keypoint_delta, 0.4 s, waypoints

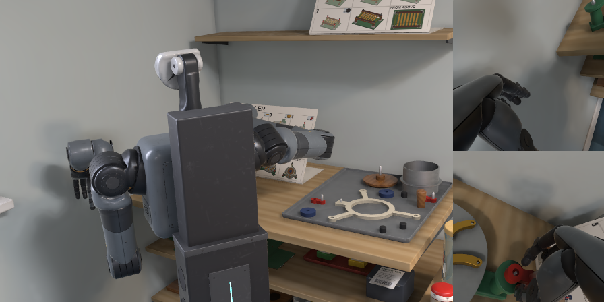R -28 639 2021, 0 100 -1, -53 1 85, 15, tips 17 25 123, 26 69 125, 6 43 73, -13 40 64. L -488 622 1628, 0 100 0, 35 0 -94, 96, tips 17 13 122, 29 -106 123, 6 -107 125, -18 -107 121. Base. Camera 1530, -2 29 96, 100 7 0

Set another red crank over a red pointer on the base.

R500497500502499497498499504t500500500i500499500m500500502r500500502 L500498500 B500500500
